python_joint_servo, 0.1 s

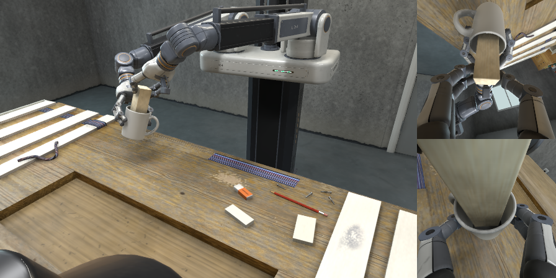R joints 19 80 129 57 -64 -19, 703 -197 139, 57 60 -56, 82 -45 35, 68, tips 0 -44 145, 12 40 147, -12 41 146. L joints -14 93 251 47 -88 159, 676 -173 235, -11 -73 -67, 83 -43 34, 32, tips 0 24 145, 12 -25 147, -12 -25 147. Torso joints 660. Camera 1368 447 534, -77 -44 -46, -48 88 -3
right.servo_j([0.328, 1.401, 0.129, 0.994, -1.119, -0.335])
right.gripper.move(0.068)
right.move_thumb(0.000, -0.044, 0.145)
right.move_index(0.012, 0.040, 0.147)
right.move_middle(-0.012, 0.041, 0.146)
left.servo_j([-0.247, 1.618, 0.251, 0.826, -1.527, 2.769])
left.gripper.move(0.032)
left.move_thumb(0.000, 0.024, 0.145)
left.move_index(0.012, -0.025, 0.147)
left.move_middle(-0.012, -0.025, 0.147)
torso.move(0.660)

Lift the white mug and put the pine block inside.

right.servo_j([0.328, 1.402, 0.128, 0.994, -1.120, -0.335])
right.gripper.move(0.053)
right.move_thumb(0.000, -0.006, 0.134)
right.move_index(0.012, 0.008, 0.139)
right.move_middle(-0.012, 0.009, 0.139)
left.servo_j([-0.252, 1.577, 0.260, 0.826, -1.494, 2.741])
left.gripper.move(0.018)
left.move_thumb(0.000, -0.010, 0.127)
left.move_index(0.012, 0.004, 0.135)
left.move_middle(-0.012, 0.004, 0.136)
